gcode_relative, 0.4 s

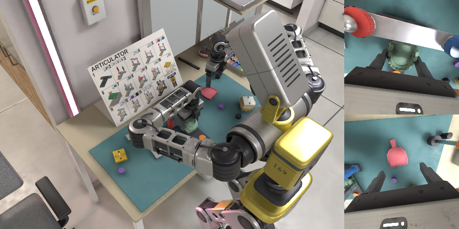R 462 -211 107, 0 0 -100, 17 -99 0, 94. L 377 35 59, 0 0 -100, -2 -100 0, 71. Base. Camera -203 657 1138, 48 -43 -77, -67 -74 -1

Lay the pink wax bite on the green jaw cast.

T1 G91 G1 X7.7 Y12.9 Z-38.3
T2 G91 G1 X0.1 Y0.3 Z15.8 A0.0 B0.0 C0.2 S81.5
